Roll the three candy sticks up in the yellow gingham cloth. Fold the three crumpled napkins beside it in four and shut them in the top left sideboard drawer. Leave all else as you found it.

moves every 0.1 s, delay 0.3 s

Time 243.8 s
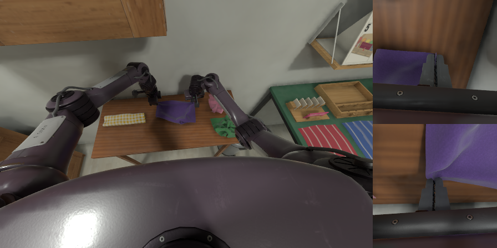C563 R509667378494596527402500480001e559606292 L450667372497598517489482598002e418575297 E494563

R501473501509496503500 L500473501513500501500
R501471503511496504500 L501471502514500501500
R501469502514495505500 L500468503516500502500
R501466502515495505500e529495495 L500465503517500502500
R500464503514495505500e527493496 L500464503517500502500
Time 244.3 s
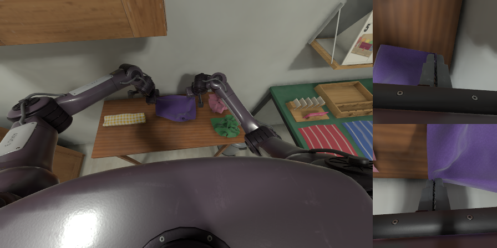C563 R509653378487589544404500472001e568608287 L450653372495591541490459591002e402573290 E494563

R500463504514494506500 L499464503517500502500
R500464504514494506500 L499464503517500502500
R500466504515494506500 L499466504517500502500
R500467504515495505500 L499467504517500502500
R501469504512496505500 L499469503514500501500
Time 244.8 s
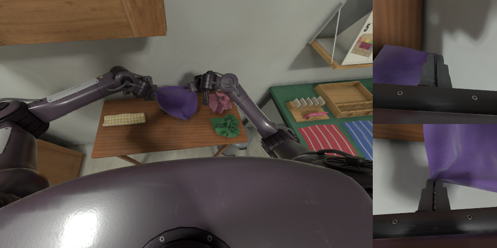C563 R509632381472571565408499462001e585605282 L450632374492572569493430571002e390568282 E494563

R501470505510497505500 L499470503512500501500e494487497
R501471506509497505500 L499471505511500501500e496485500
R501472506508497504500 L499471506510500501500
R501473506509497504500 L499473506510500501500
R500476506509498505500 L500477506511500501500
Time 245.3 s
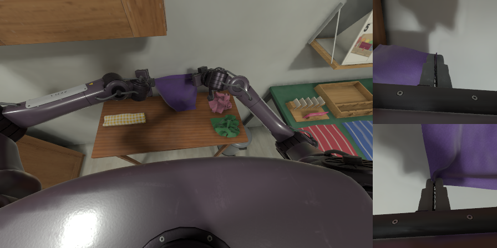C563 R509615384460551576411500454001e593603280 L450615377490550586495413550002e385561279 E494563

R500482504509498505500 L500482504511500501500
R500488502508498504500 L499487503510500501500
R500493500505498503500 L499492501506500501500
hold
hold
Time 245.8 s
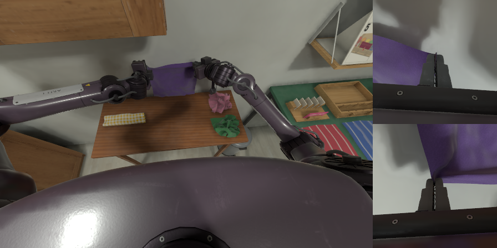C563 R509603387453536581414500450001e595602279 L449603380489534593496406534002e385555279 E494563

R501500499
hold
hold
hold
hold
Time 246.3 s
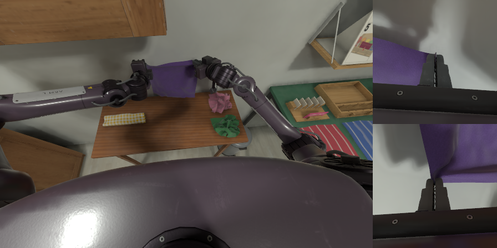C563 R509602387450531581415500448001e596602278 L449601381489529595497404529002e385553280 E494563

R500499499
hold
hold
hold
hold
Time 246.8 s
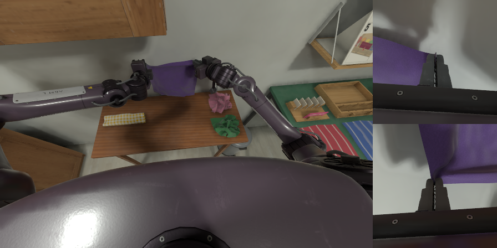C563 R509602387451531581415499448001e596602278 L449601381489529595497404529002e385553280 E494563

hold
hold
hold
R501505492498500498500e503497501 L501505492497500500500
R502510486495500497500 L501510486494500499500
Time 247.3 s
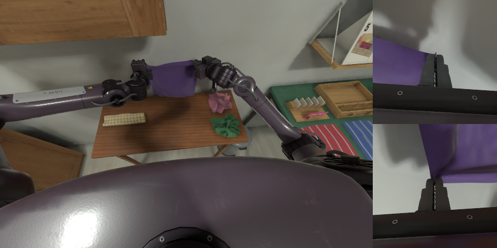C563 R509602387451531581415499448001e596602278 L449601381489529595497404529002e385553280 E494563

R502513482494500496500 L502513482493500499500
R502515480494500496500 L502515480492500499500
R502517478494498496500 L502518477491500499500
R503520475494496495500 L502520475490500499500
R504523472493494495500 L503523472490500499500e497514493
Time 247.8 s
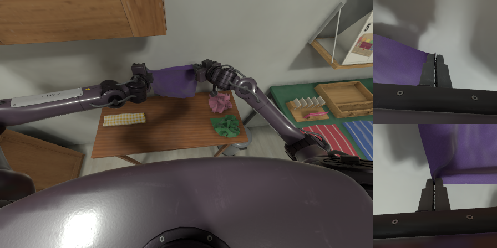C563 R509606383452538579415500448001e598601276 L450605376490536593496407536002e384556278 E494563

R504524470493494496500 L503525470490500499500e499513494
R504526468494494495500 L503526468490500499500e500514494
R504527467494494495500 L503527467489500499500e501516494
R503526468493494495500 L502527468489500499500
R503526469493495495500 L502527469490500499500
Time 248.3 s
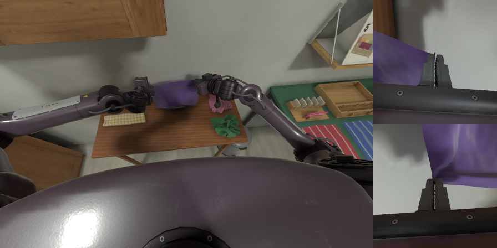C563 R511619367449552569419500441001e605599269 L451619361491554583494416554002e382565273 E494563

R504526470494496495500 L502527470489501498500
R504526470494496494500 L503526470489501497500
R504526470493496493500 L503526470489502497500
R503526471493496493500 L502526471489502496500
R503526471493496493500 L502525472489502496500
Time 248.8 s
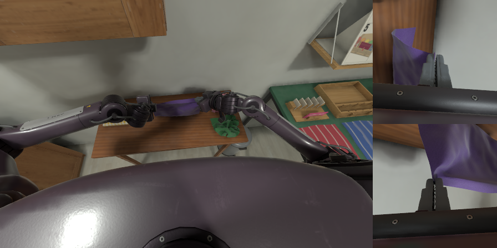C563 R512632352448563558425500434001e609597264 L453633345493569572493427568002e382572269 E494563

R504524471494496493500 L502524471489502496500
R504521472494496493500 L502521472489502496500
R504519473493496493500 L502519473489502496500e500499498
R504516474494497494500 L502516474490502497500
R503515475495498494500 L502514475491501497500
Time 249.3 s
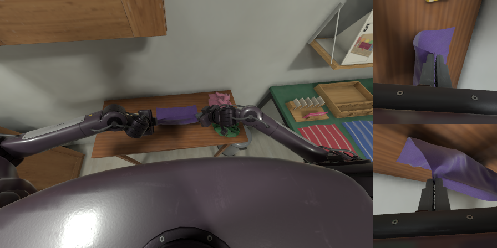C563 R514648334453577544431500427001e611596261 L455648328502584555490446583002e380575264 E494563

R504513476496498494500 L502513475492501497500
R504512476496498494500 L501512475492501497500
R504511476496499494500 L501511476492501497500
R503510477496499494500 L501510477492501497500
R503509478495498494500 L501508478493501497500
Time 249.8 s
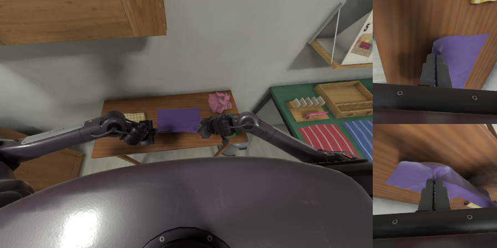C563 R515655322459585534435499424001e611596260 L456656316508591541490460591002e379575262 E494563

R504507480496498494500 L501506480493501498500
R504503488498499496500 L500504487
R502501495499500498500
L499499499500500500500
R502500501
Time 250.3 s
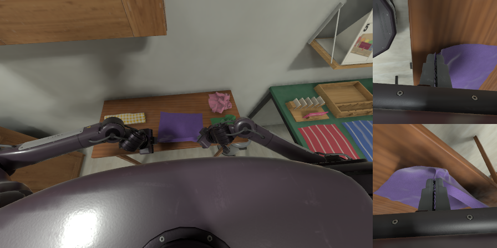C563 R517661309467591526437499422001e610598259 L458661303514595526490475596002e378576259 E494563

hold
R502499501 L499499501500500500500
R502493505500503499500 L500492507499500501500
R503486512500506499500 L501484515499501502500
R503484516500507499500 L501481521499502503500
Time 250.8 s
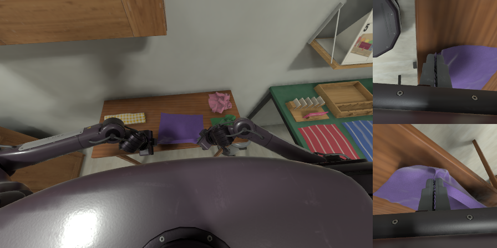C563 R517661309468591525437499422001e610598259 L458661302514596526490476596002e378576259 E494563

R503485517500508499500 L501482523498502503500
R503488518501508499500 L502485523498501503500
R502492519501508500500e491502514 L502490524499501503500
R502496520499510499500 L502494525498502504500e516493527
R503498521498512498500e485504521 L503497526496502505500e518488532
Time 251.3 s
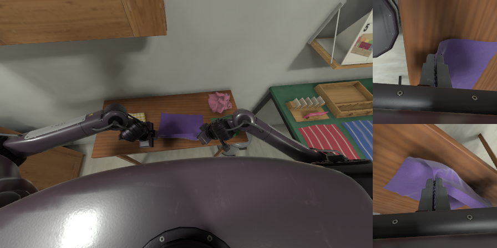C563 R517655314471592528430499429001e606600263 L458655310512597523492478597002e382576267 E494563

R503499523498513498500e486500526 L503498527496502505500e520484533
R503500524498513498500e487497528 L503499527496502504500e521481531
R502500523497513498500e487495528 L503498527496501504500e523479530
R502500522497513498500e487493527 L503498526495501504500e525478529
R502503521497513498500e487493526 L502502525494502503500e526480525
